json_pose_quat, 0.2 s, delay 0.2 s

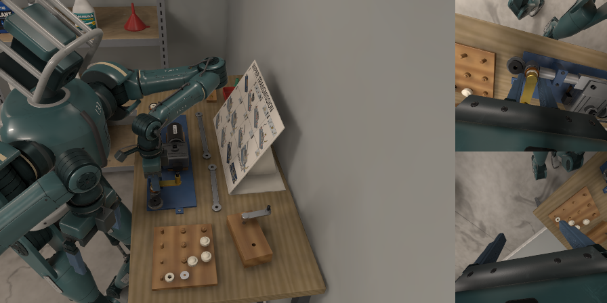R 339 -261 257, -1 0 -100, 0 100 0, 110. L 264 82 93, 4 1 -100, -50 87 -1, 30. Base. Camera 736 -623 928, -26 72 -65, 93 37 4
{"right": {"position": [0.339, -0.261, 0.257], "rotation": [0.003, 0.000, -1.000, 0.002], "gripper": 0.110}, "left": {"position": [0.264, 0.082, 0.093], "rotation": [0.020, -0.260, 0.966, 0.002], "gripper": 0.030}, "base": [0.000, 0.000, 0.000]}

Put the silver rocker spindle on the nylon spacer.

{"left": {"position": [0.269, 0.082, 0.124], "rotation": [0.018, -0.266, 0.964, 0.004]}}
